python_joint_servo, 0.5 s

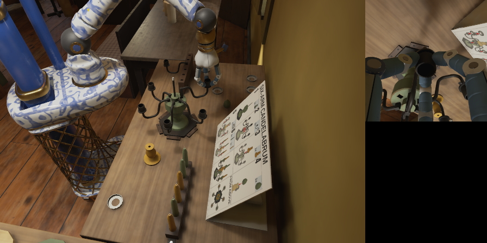R joints 4 46 -50 87 39 63 45, 490 -312 957, 5 -2 -100, -31 -95 0, 19, tips 0 -18 145, 15 9 146, -16 8 146. Torso joints 537. Base. Camera 111 -998 1551, 24 64 -72, 91 -40 -5
arm.servo_j([0.077, 0.797, -0.876, 1.513, 0.686, 1.101, 0.794])
arm.gripper.move(0.019)
arm.move_thumb(0.000, -0.018, 0.145)
arm.move_index(0.015, 0.009, 0.146)
arm.move_middle(-0.016, 0.008, 0.146)
torso.move(0.537)
base.move(0.000, 0.000, 0.000)

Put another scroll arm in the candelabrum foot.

arm.servo_j([0.088, 0.803, -0.856, 1.522, 0.687, 1.080, 0.747])
arm.gripper.move(0.005)
arm.move_thumb(0.000, 0.004, 0.132)
arm.move_index(-0.012, -0.007, 0.126)
arm.move_middle(0.012, -0.008, 0.125)
